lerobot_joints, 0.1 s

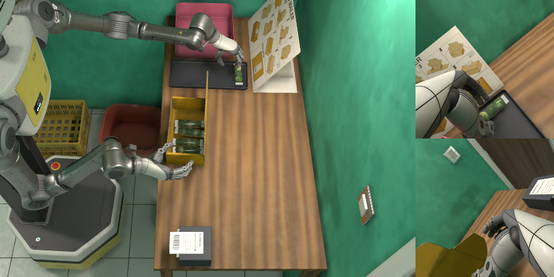R joints -2 1 -21 125 -8 -53 101, 591 -105 992, 60 77 -22, 72 -64 -26, 79, tips 11 3 134, 25 98 136, 7 98 136, -12 99 131. L joints 31 38 -18 82 33 -61 17, 761 395 897, 10 -2 -100, -99 6 -10, 42, tips 14 -22 134, 25 -80 135, 7 -80 135, -12 -80 131. Torso joints 784. Base. Camera 668 -899 2418, 1 52 -85, 100 4 4
{"right_j1.pos": -1.6, "right_j2.pos": 0.6, "right_j3.pos": -20.8, "right_j4.pos": 125.1, "right_j5.pos": -7.7, "right_j6.pos": -53.3, "right_j7.pos": 101.4, "right_grip.pos": 77, "right_thumb_x.pos": 10.7, "right_thumb_y.pos": 2.8, "right_thumb_z.pos": 134.2, "right_index_x.pos": 24.7, "right_index_y.pos": 98.4, "right_index_z.pos": 135.6, "right_middle_x.pos": 6.7, "right_middle_y.pos": 98.3, "right_middle_z.pos": 135.5, "right_ring_x.pos": -11.7, "right_ring_y.pos": 98.7, "right_ring_z.pos": 131.3, "left_j1.pos": 31.4, "left_j2.pos": 37.6, "left_j3.pos": -18.1, "left_j4.pos": 82.4, "left_j5.pos": 33.3, "left_j6.pos": -60.7, "left_j7.pos": 17.5, "left_grip.pos": 40, "left_thumb_x.pos": 13.9, "left_thumb_y.pos": -22.0, "left_thumb_z.pos": 133.7, "left_index_x.pos": 24.8, "left_index_y.pos": -79.9, "left_index_z.pos": 135.3, "left_middle_x.pos": 7.0, "left_middle_y.pos": -79.7, "left_middle_z.pos": 135.2, "left_ring_x.pos": -11.6, "left_ring_y.pos": -80.0, "left_ring_z.pos": 131.0, "t1.pos": 784.3, "forward.pos": 0.0, "left.pos": 0.0, "turn_left.pos": 0.0}

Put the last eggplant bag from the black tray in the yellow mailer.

{"right_j1.pos": -1.7, "right_j2.pos": 0.6, "right_j3.pos": -20.8, "right_j4.pos": 125.2, "right_j5.pos": -7.6, "right_j6.pos": -53.2, "right_j7.pos": 101.4, "right_grip.pos": 76, "right_thumb_x.pos": 10.5, "right_thumb_y.pos": 2.9, "right_thumb_z.pos": 134.2, "right_index_x.pos": 24.7, "right_index_y.pos": 98.6, "right_index_z.pos": 135.6, "right_middle_x.pos": 6.6, "right_middle_y.pos": 98.5, "right_middle_z.pos": 135.5, "right_ring_x.pos": -11.7, "right_ring_y.pos": 98.9, "right_ring_z.pos": 131.3, "left_j1.pos": 37.1, "left_j2.pos": 33.5, "left_j3.pos": -19.1, "left_j4.pos": 70.9, "left_j5.pos": 26.1, "left_j6.pos": -58.0, "left_j7.pos": 22.5, "left_grip.pos": 40, "left_thumb_x.pos": 13.4, "left_thumb_y.pos": -21.5, "left_thumb_z.pos": 133.7, "left_index_x.pos": 24.7, "left_index_y.pos": -80.4, "left_index_z.pos": 135.3, "left_middle_x.pos": 7.0, "left_middle_y.pos": -80.6, "left_middle_z.pos": 135.0, "left_ring_x.pos": -11.6, "left_ring_y.pos": -79.6, "left_ring_z.pos": 130.9, "t1.pos": 784.3, "forward.pos": 0.0, "left.pos": 0.1, "turn_left.pos": 0.0}
